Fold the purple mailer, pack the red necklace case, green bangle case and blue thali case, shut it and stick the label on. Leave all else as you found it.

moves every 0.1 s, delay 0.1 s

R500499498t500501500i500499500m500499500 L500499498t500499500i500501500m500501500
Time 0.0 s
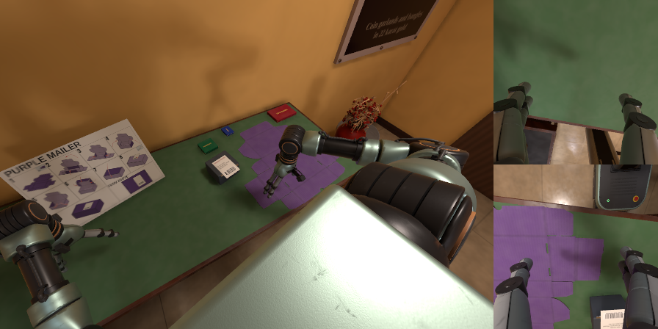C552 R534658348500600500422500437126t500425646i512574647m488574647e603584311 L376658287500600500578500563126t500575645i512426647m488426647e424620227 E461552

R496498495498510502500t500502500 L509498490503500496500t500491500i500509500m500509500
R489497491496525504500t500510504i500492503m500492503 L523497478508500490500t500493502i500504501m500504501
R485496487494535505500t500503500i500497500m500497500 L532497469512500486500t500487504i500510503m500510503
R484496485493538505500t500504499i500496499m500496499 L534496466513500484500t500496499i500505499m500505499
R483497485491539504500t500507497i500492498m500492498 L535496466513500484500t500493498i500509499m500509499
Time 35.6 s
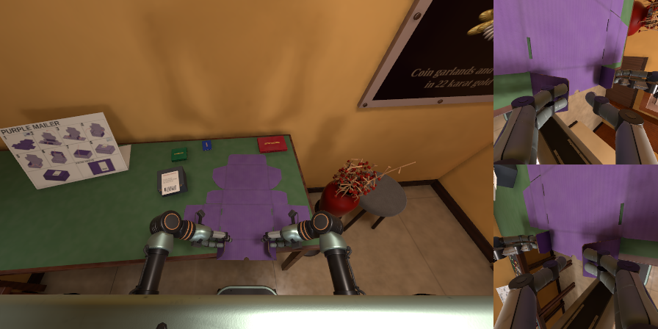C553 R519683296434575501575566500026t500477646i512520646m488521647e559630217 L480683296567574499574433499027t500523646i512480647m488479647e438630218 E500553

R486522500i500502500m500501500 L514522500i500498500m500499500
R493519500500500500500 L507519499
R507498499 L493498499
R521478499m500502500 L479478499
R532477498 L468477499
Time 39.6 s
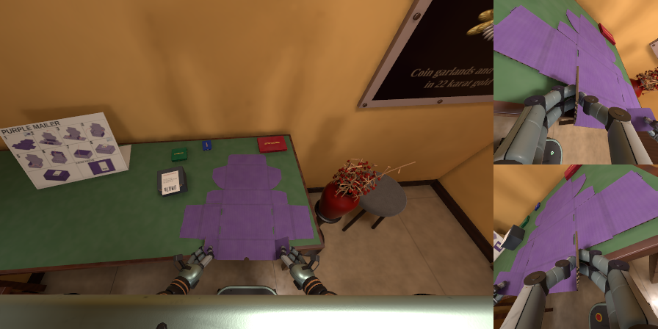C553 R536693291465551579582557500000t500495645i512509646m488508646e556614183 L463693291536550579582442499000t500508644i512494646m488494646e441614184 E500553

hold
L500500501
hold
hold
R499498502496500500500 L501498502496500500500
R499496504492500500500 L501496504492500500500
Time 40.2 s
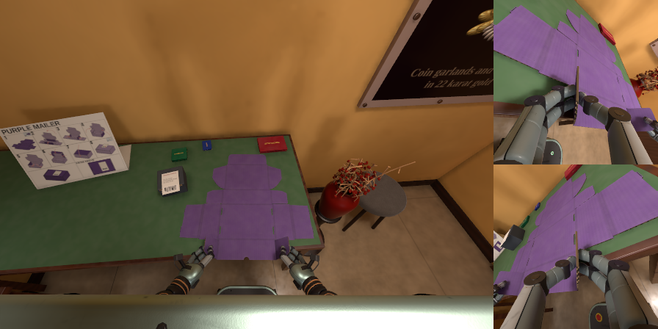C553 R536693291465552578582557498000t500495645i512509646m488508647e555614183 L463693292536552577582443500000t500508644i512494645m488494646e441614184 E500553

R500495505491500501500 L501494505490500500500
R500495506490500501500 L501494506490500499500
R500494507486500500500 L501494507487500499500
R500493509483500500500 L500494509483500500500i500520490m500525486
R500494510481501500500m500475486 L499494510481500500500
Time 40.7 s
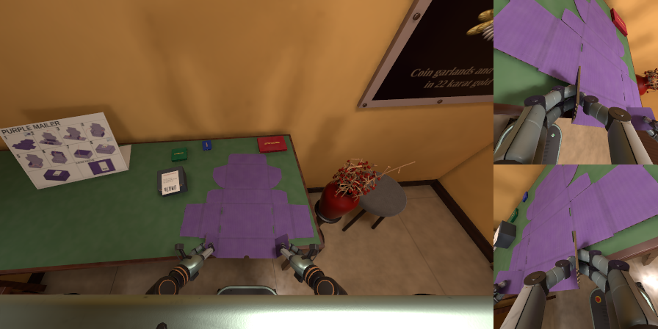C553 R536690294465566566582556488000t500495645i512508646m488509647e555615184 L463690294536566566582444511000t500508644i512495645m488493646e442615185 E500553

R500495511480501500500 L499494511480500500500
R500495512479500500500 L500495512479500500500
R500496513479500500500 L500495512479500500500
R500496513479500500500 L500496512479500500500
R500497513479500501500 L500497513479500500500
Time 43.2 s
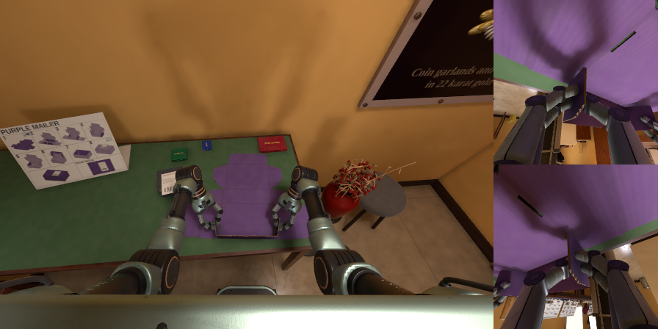C553 R531690314465582455582503443001t500493646i512507645m488514647e553625262 L468690315534582455583496556001t500510645i512496645m488488647e445625263 E500553

R495502499t500498499i500504500m500502500 L505502498t500502499i500496500m500497500
R497500501502500501500t500501499i500501500m500499500 L503500500502500498500t500498499i500499500m500502500
R503489506510495505500t500491500i500507501m500505500 L497490506510505495500t500506500i500492501m500496500
R511478510518490508500t500491500m500503499 L489479510518509492500t500506500m500498499
R522478510522488510500t500485500i500512501m500509499 L478478510522511490500t500513500i500487501m500491499
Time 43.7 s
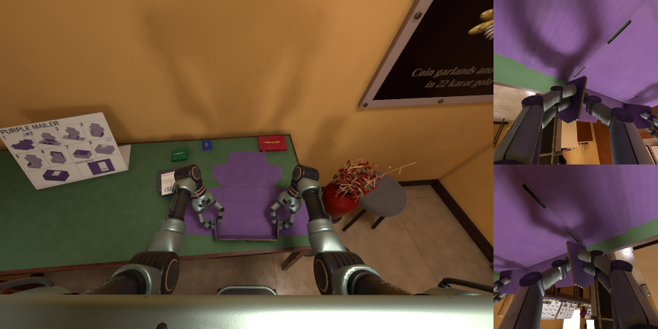C554 R532686317463586464585516450014t500485645i512513645m488519647e555627258 L467686317537586464586484549012t500515645i512489645m488484647e443627259 E500553

R531486506521489510500t500491500i500508501m500504500 L469486506521512490500t500508500i500489501m500494499
R540495504520489509500t500495500i500506501m500501500 L460495505520512491500m500496500
R545502503518490509500 L456502503518510491500
R547505502517490508500 L453505502517509492500
R548505502517491507500i500501500 L452505502517509493500
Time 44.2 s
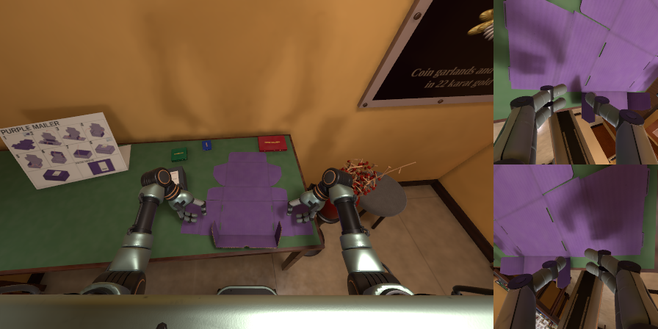C553 R553683321454588487588543478028t500477645i512521646m488522647e577628249 L446683321546587486588457520028t500523645i512479646m488478646e421627250 E500553

R547505501518491507500 L452505502518509493500
R543504500517492506500 L457505501517508494500
R529502500511495503500 L472503500511505496500
R510501500504498501500 L490500500
R500500500 L499500500
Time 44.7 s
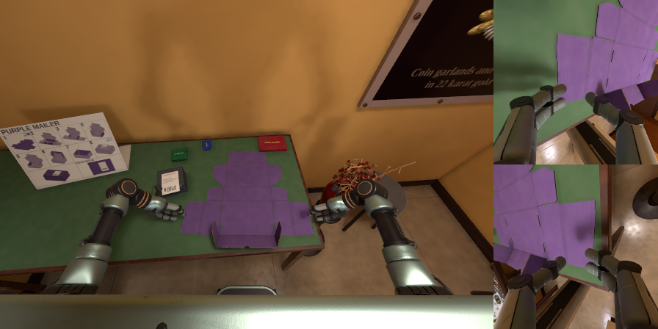C553 R570685322447585501585553500028t500477645i512522646m488522647e593623243 L429685323553585500584447499028t500523645i512478646m488478646e405623245 E500553

hold
R500499499
hold
R500499497 L501499497
R500499497 L501499497
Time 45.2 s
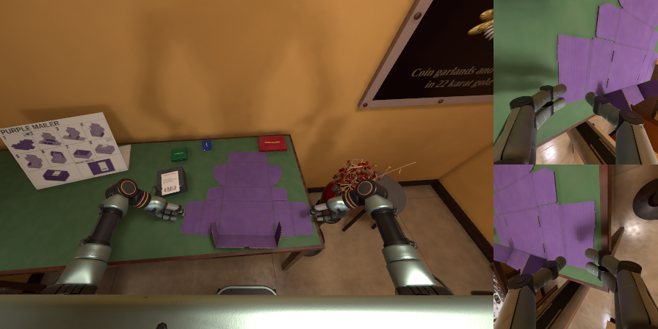C553 R570685322447585501585553500028t500477645i512522646m488522647e593623243 L429685323553585500585447499028t500523645i512478646m488478646e405623245 E500553

hold
hold
R499511503500500499500 L500510504500501501500
R499522507500500498500 L501521509500501502500
R498525509500501498500 L503525511500500503500
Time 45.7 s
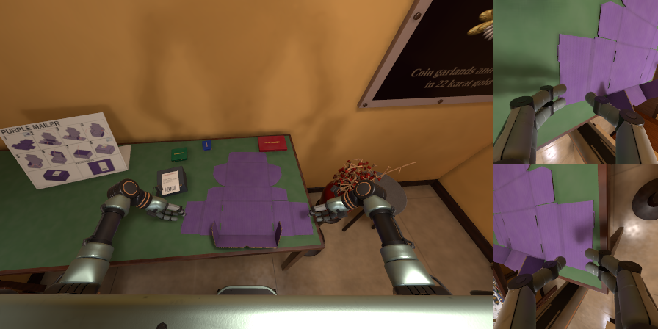C553 R570690323448586501586552499028t500477645i512522646m488522647e590624246 L429690325552585500585448499028t500523645i512478646m488478646e408624248 E500553

R499521508500501498500 L502522509500500503500
R498516504500500498500 L502516504
R497509500 L503509501
R498503498
hold
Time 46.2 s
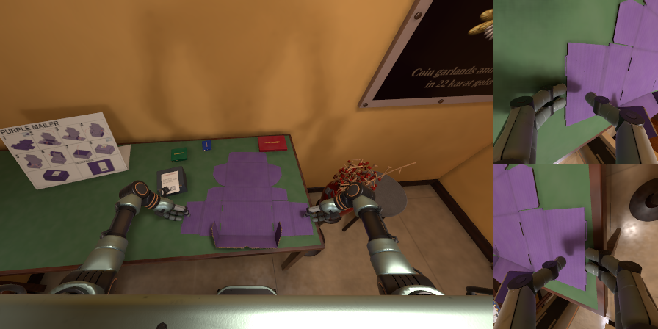C554 R569698325450587501587550499028t500477645i512522646m488522646e586625249 L430698327550586499586450499028t500523645i512478646m488478646e412624252 E500553

hold
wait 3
R500499500 L500500500
R500499501 L499500500
L499499500
hold
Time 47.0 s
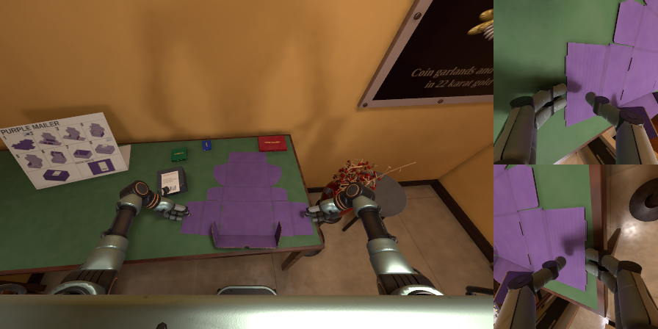C553 R569698326450587501587550499028t500477645i512522646m488522646e586625250 L430698327550587499587450499027t500523645i512479646m488479646e413624252 E500553

hold
hold
R495499499 L505499499
R491499499500500501500 L509499499500500499500
R494496499500500508500 L506495499500500492500
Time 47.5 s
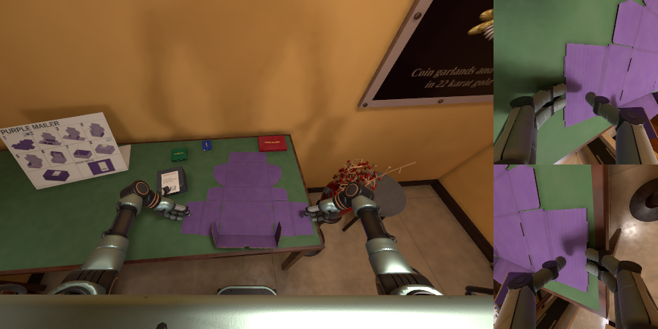C553 R568698326450587501587550499028t500477645i512522646m488522646e585625249 L432698327550586499586450499028t500523645i512478646m488478646e413625252 E500553

R499492498500500515500 L501491499500500485500
R501488499500500517500 L499488499500500483500
R500483500501500515500i500496499m500496499 L500484499500500485500m500504499
R495480500501500510500i500495499m500495499 L505481499500500490500i500505499m500505499
R490479498i500494499m500494499 L510479499i500506499m500506499
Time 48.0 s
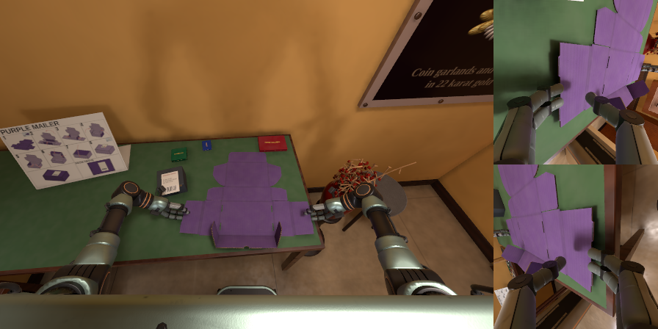C554 R568692325432574501574568499032t500477645i512526647m488526647e590622251 L431692327568573499573432499032t500523645i512474647m488474647e409622254 E500553

R485479498i500493499m500493499 L516479499i500507499m500507499
R481480499i500492499m500492499 L519480498i500507499m500508499
R477483499 L523483498i500507499
R476486499i500495500m500495500 L524486498
R484493499 L516493498
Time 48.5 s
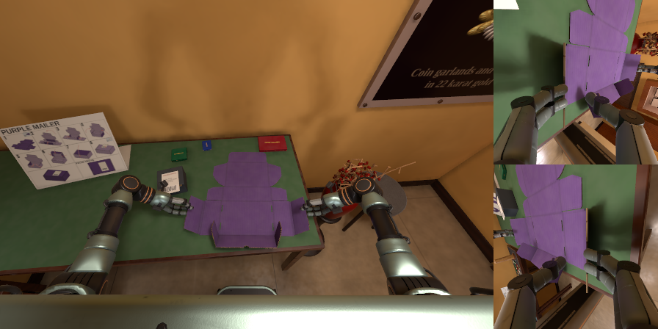C553 R559681326431573502573569499024t500477645i512518646m488518645e590624247 L440681328569572499572431499024t500523645i512482646m488482646e409623250 E500553

R493498499i500500501m500500501 L507498499500500499500i500500501
Ri500503500m500503500 Li500497501m500497501
Ri500504500m500504500 Li500496501m500496501
hold
hold
